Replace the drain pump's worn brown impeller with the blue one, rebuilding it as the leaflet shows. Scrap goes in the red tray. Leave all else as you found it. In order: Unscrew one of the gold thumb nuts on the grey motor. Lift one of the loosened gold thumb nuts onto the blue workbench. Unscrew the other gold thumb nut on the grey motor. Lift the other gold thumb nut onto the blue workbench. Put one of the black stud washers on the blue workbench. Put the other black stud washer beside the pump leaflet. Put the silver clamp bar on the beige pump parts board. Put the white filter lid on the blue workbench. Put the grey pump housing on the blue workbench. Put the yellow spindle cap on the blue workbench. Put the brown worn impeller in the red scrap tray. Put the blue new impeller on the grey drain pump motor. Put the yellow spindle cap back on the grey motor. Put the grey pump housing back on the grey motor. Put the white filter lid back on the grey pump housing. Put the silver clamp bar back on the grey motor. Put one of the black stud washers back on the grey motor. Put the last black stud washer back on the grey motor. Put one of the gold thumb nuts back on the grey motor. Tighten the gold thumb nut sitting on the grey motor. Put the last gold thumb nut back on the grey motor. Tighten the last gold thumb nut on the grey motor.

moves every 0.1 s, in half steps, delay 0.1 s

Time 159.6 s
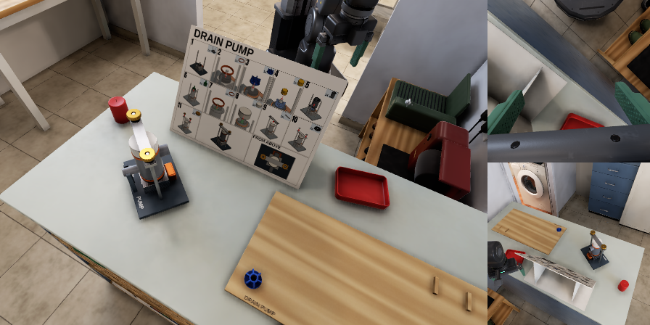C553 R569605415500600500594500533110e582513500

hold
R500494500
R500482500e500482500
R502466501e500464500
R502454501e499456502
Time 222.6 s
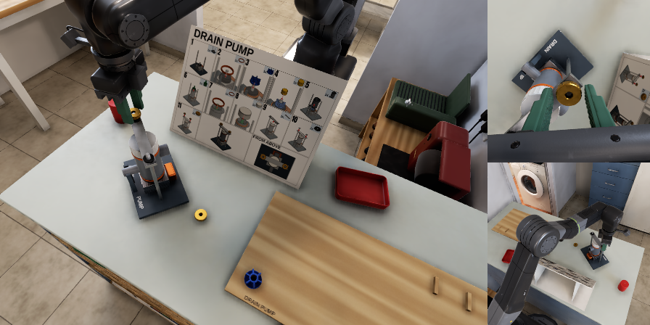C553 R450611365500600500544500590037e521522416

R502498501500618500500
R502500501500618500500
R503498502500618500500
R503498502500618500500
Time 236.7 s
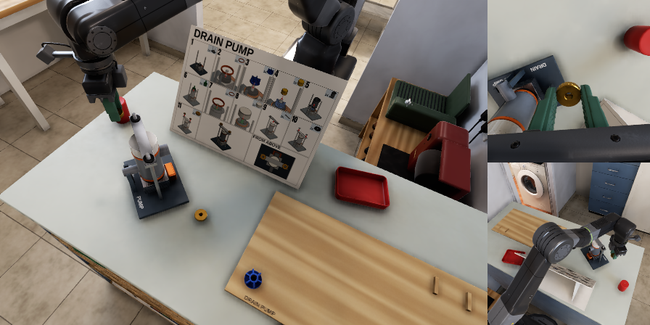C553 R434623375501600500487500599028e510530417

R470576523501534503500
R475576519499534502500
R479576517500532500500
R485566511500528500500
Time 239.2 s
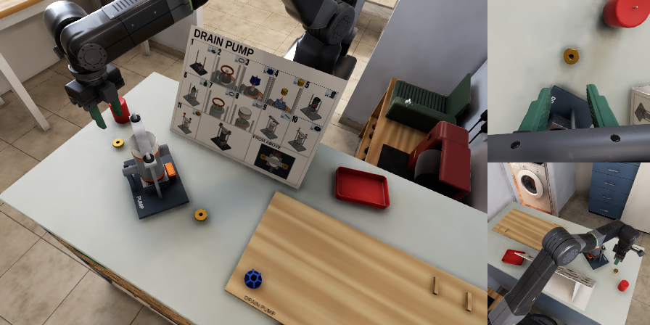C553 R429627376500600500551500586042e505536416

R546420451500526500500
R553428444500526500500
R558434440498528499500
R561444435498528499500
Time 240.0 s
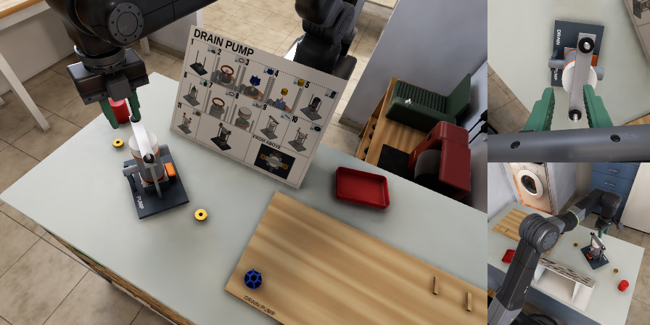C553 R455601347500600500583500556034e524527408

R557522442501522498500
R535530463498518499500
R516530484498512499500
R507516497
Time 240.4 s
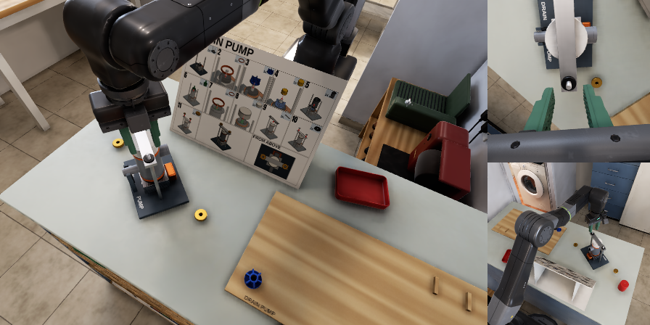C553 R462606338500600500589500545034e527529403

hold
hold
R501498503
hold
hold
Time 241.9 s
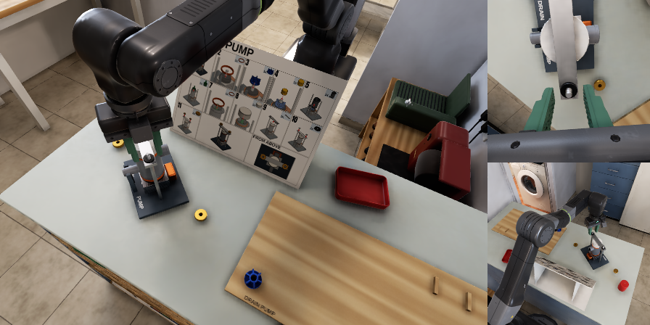C553 R462612338500600500590500543034e526530402

R503506502
hold
R502498501
R502498501500500500482
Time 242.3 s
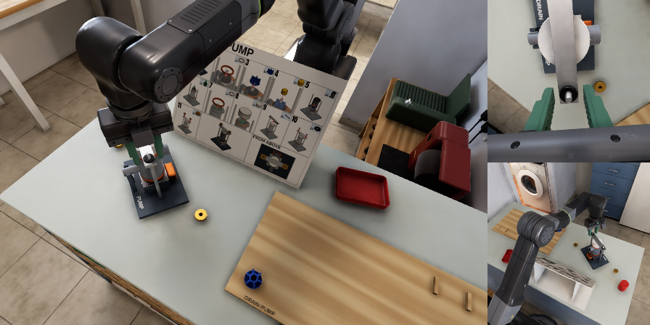C553 R463614338500600500590500544034e526531402

hold
hold
hold
hold
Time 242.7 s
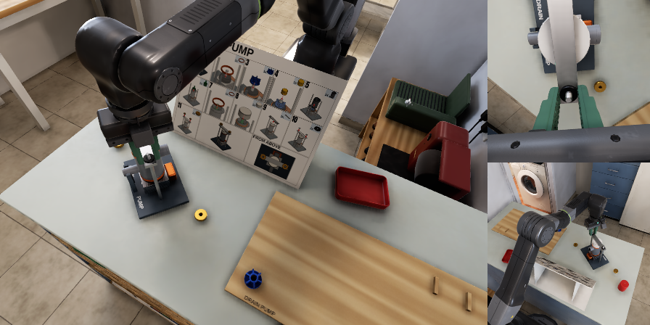C553 R463614338500600500590500544021e526531402

hold
R501498503499500502494
hold
R502498501500500500500
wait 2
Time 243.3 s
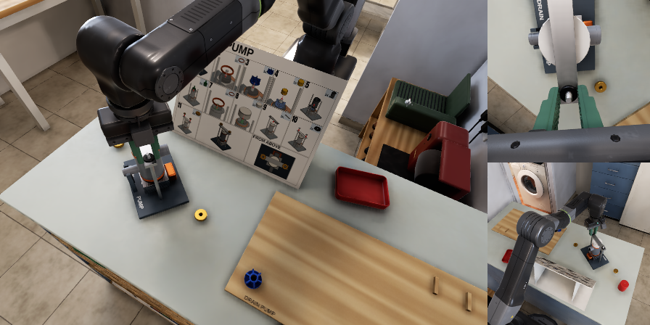C553 R462614339500600500590500544021e526531402

R502482501
R502466501
R503456502
R507458505
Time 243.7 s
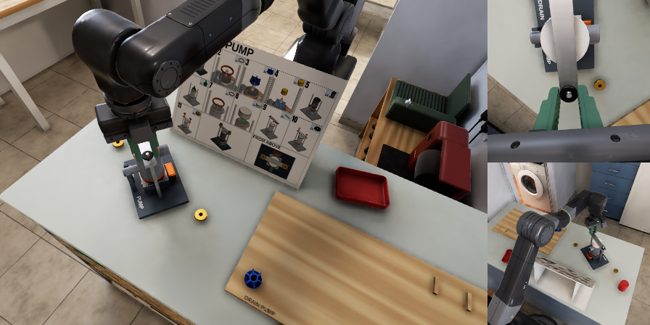C553 R462611338500600500590500544021e526530402

R529476515
R553500525
R566532531
R566560531
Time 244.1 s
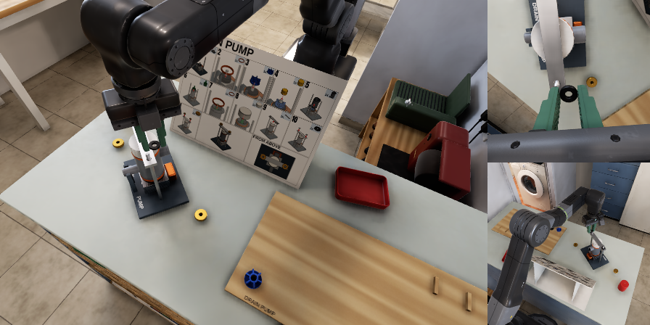C553 R468606341500600500590500544021e531524406

R561576528
R556580524
R552586524
R545588523
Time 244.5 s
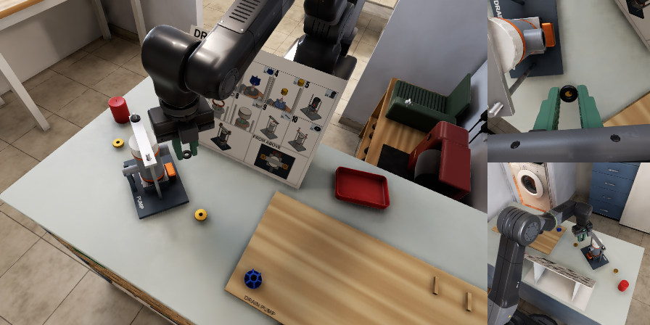C553 R483624348500600500590500544021e537520407

R536592518
R529594515
R519590511
R513580506
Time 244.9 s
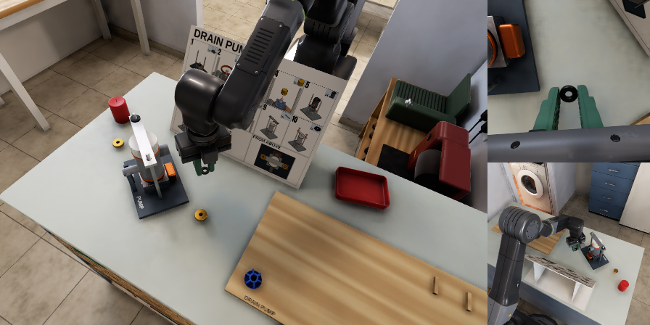C553 R490645351500600500590500544021e536525401

R507562505
R503542502
R502524501
R502512501500500500514
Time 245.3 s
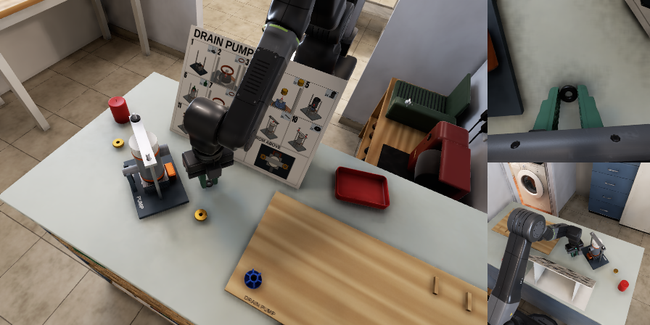C553 R491658351500600500590500544021e534531397

R501504503500500500513
hold
hold
R500498500
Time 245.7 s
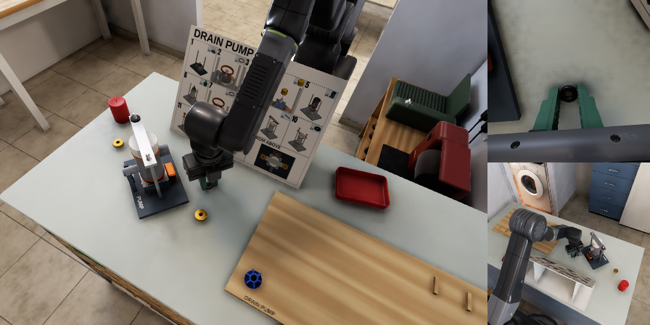C553 R491659352500600500590500544029e534531397

hold
hold
hold
R502482501
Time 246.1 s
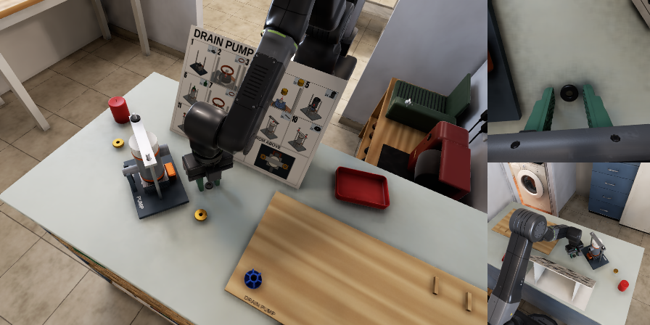C553 R491659351500600500590500544034e534531397

R501464503
R495436504
R488416506
R476402510
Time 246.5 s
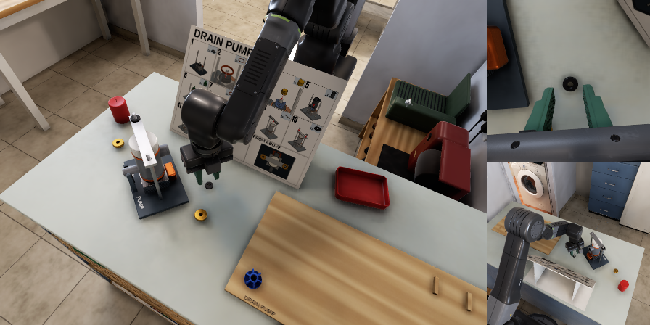C553 R490646352500600500590500544034e536524402

R464400514
R454404517
R446408519
R438412523
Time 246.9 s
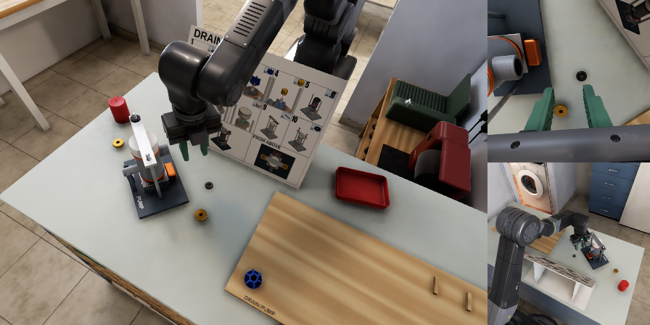C553 R481628355500600500590500544034e536519409

R433418524
R427424525
R422432529
R415448531
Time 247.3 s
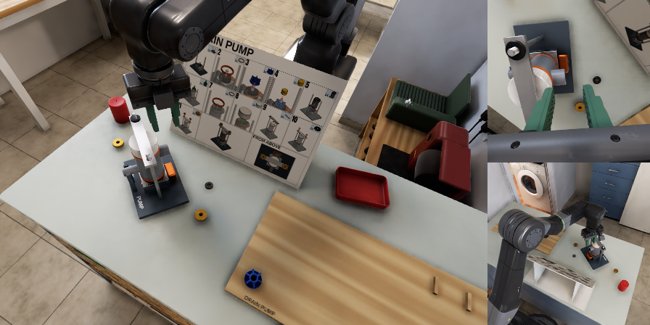C553 R463608361500600500590500544034e530517417

R416468530
R439500521
R469524513
R489520505
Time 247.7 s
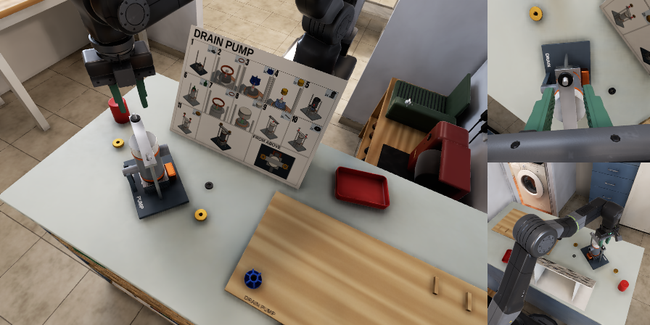C553 R450606365500600500590500544034e523520417

hold
hold
R504498501
R504500501
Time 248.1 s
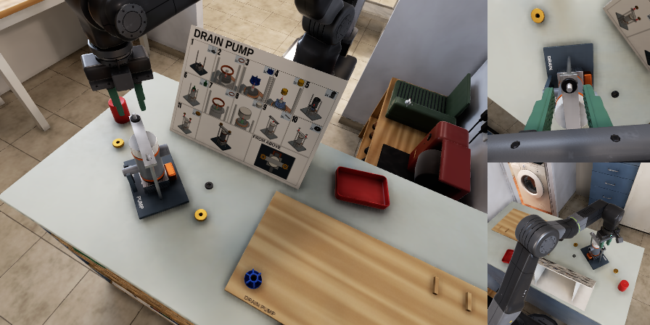C553 R449608365500600500590500544034e521521417

R504512501
R504524501
R503526499
R502520501
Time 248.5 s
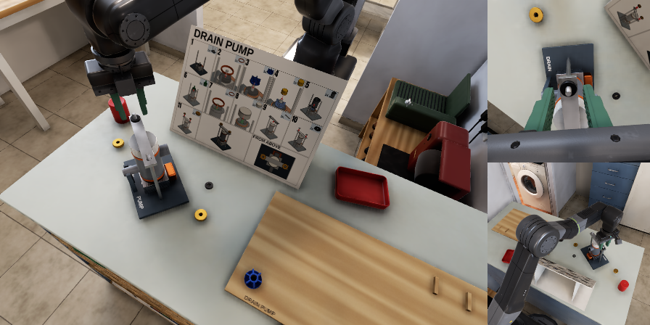C553 R450613365500600500590500544034e521522416

R503512502
R503504502
hold
R502500501499500502482
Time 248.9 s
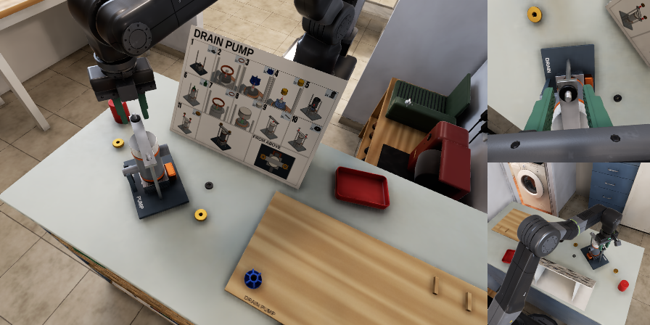C553 R450614365500600500590500544034e521523416

hold
hold
hold
hold
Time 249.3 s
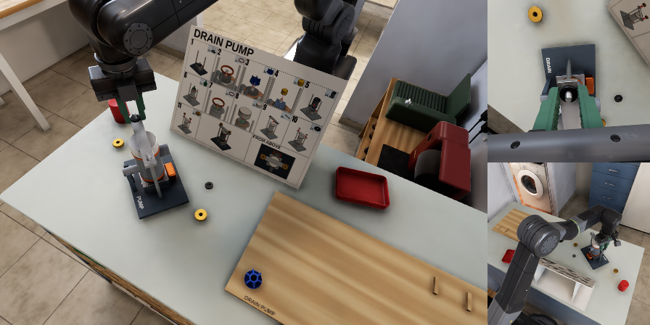C553 R450615365499600500590501544021e521523416

hold
R503498499500500500493
R503498499500500500504
R503498502
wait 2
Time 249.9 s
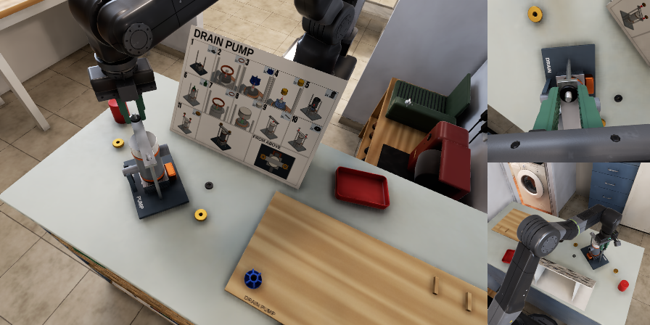C553 R450615365499600500590501544021e521523416

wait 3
R502482501
R502468501
R504456501
R507458500
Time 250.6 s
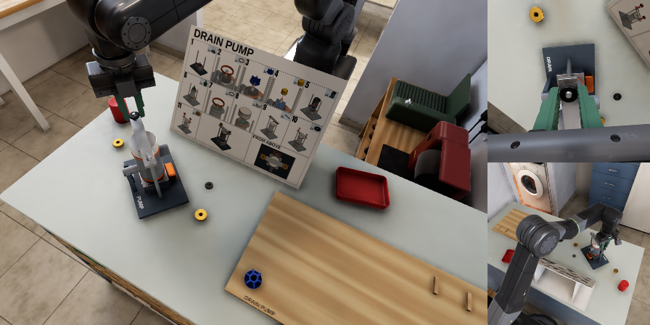C553 R450610365499600500590501544021e522521417

R533484501
R560516500
R575544501
R579566501
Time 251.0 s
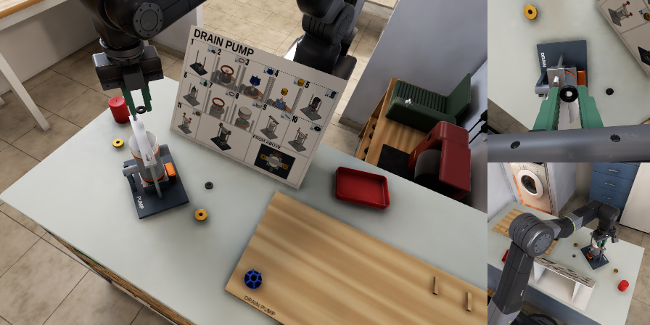C553 R458610365499600500590501544021e528516418

R577576502
R572578501
R569580502
R569582502
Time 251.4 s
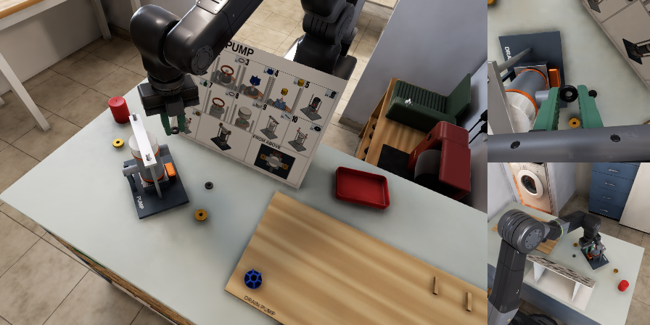C553 R474627365499600500590501544021e533516415

R565584501
R560584500
R549582502
R537578503
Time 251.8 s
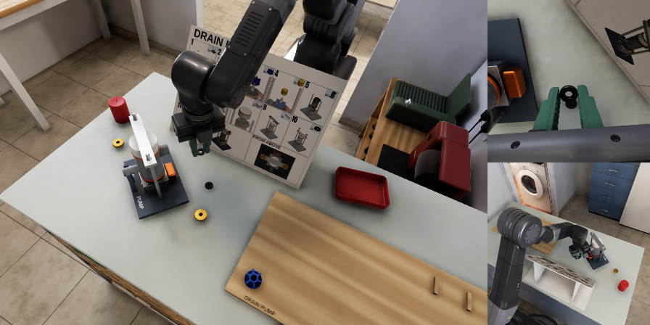C553 R488646365499600500590501544021e535520408

R520562502
R509544501
R503524502
R501512503500500500514
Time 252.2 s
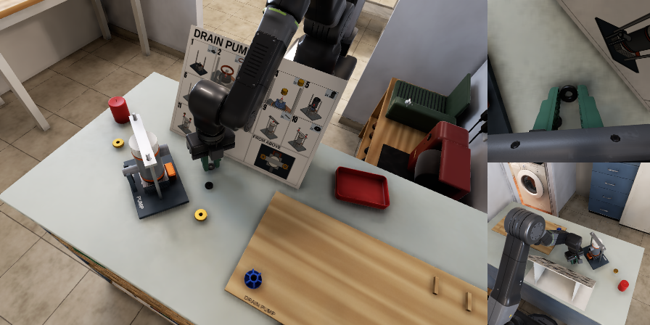C553 R491658365499600500590500544021e533525403

R501504503500500500513
hold
hold
hold
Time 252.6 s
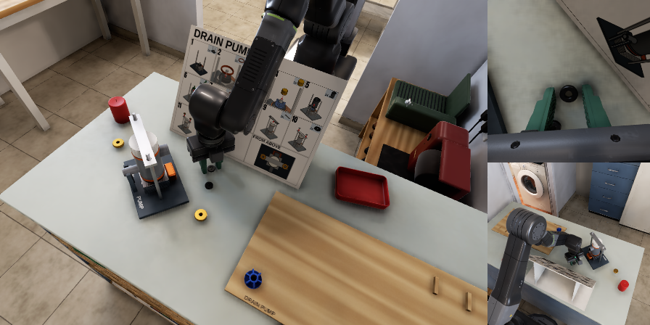C553 R491659365499600500590500544035e533526402

hold
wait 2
R502482501
R500464500
R497440501
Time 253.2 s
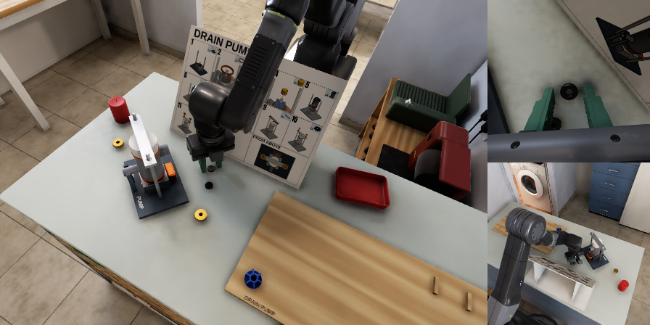C553 R491656365499600500590501544034e534524404

R491420499
R480406494
R472404488500500500506
R464406485
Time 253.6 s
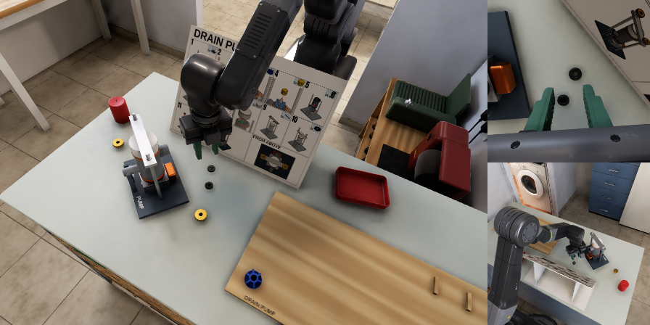C553 R487636364499600500590501544034e537516412

R455408484
R449414482
R443418480
R438424477
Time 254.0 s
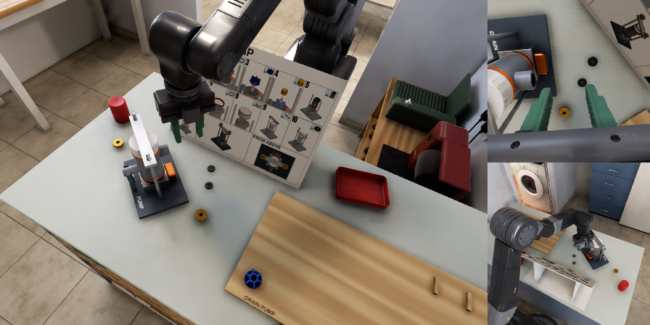C553 R478619360499600500590501544040e536514416

R430432474
R426448471
R424470472
R448502481
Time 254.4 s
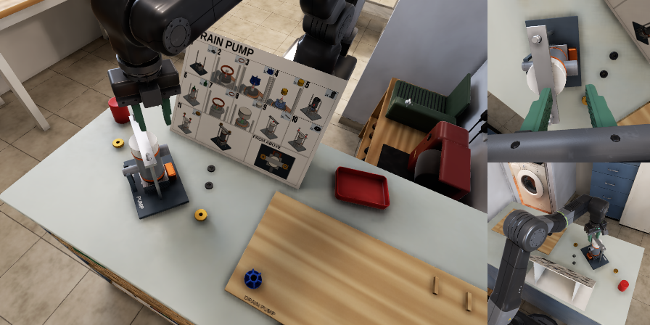C553 R462606354500600500590500544040e530519413

R474524492
R494520498
hold
hold
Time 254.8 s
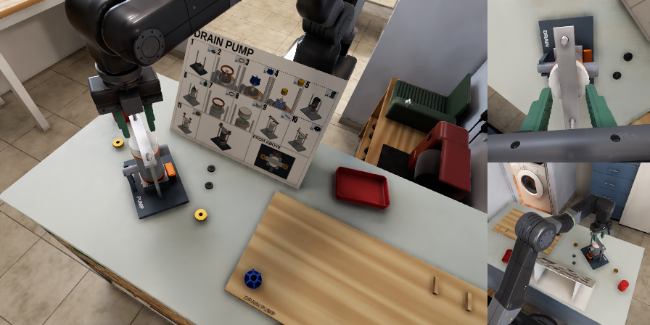C553 R456610352500600500590500544040e524525410

hold
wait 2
R503512499
R503526499
R502530501501500498500
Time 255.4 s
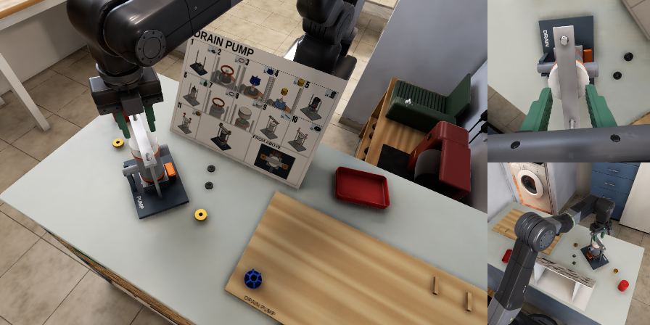C553 R456612352499600500590501544040e524525409

R502524501
R503514502
R503504502
hold
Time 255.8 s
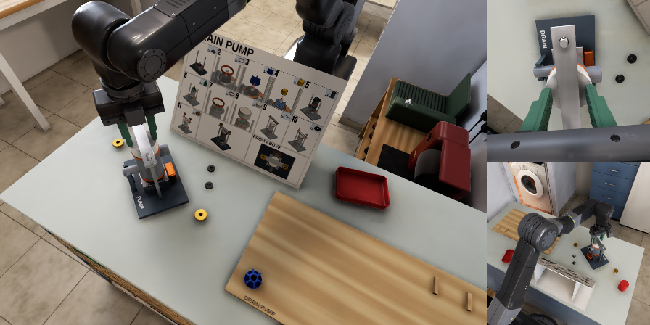C553 R456616352500600500590500544040e523527408

R502500501500500500476
hold
hold
hold
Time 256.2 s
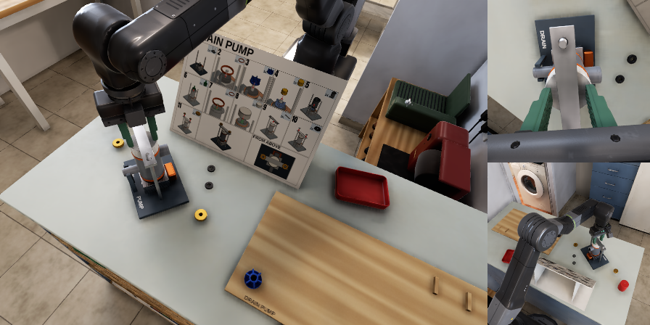C553 R456617352500600500590499544023e523527408

hold
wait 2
R502498501499500502490
hold
hold
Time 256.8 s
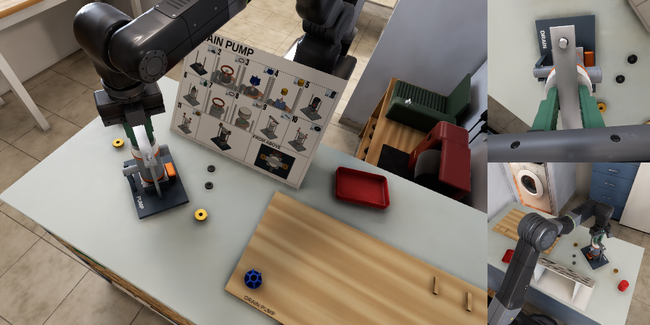C553 R456617352500600500590500544023e523527408

R502478501
R502460501
R503446502
R507444500
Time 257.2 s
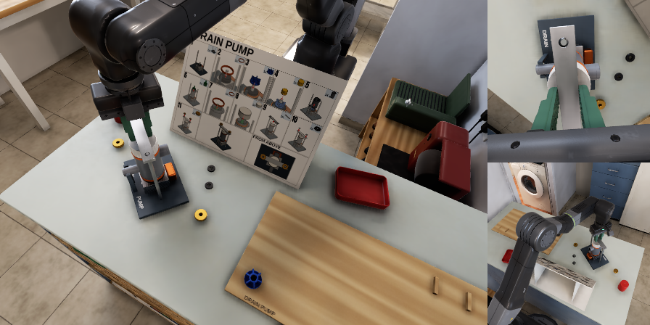C553 R456610352500600500590500544023e524525410

R531450487
R558466472
R579492462
R588514456
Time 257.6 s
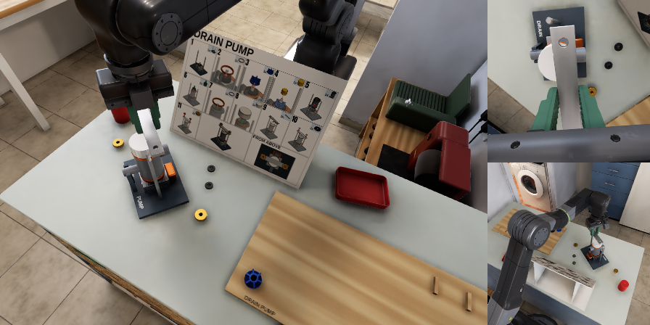C553 R464603347500600500590500544023e529522410

R589526455
R588532456
R587536458
R587538458
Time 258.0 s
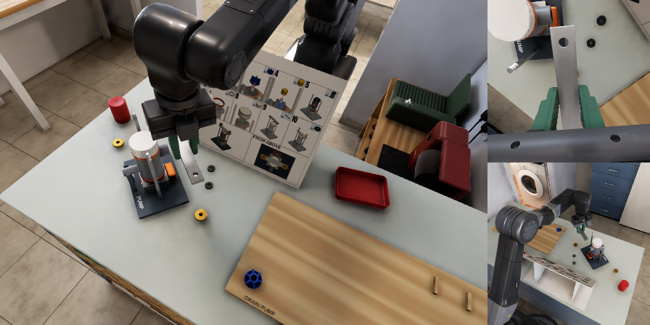C553 R486611336499600500590500544023e540520405

R586540460
R584542459
R583544460
R583546460
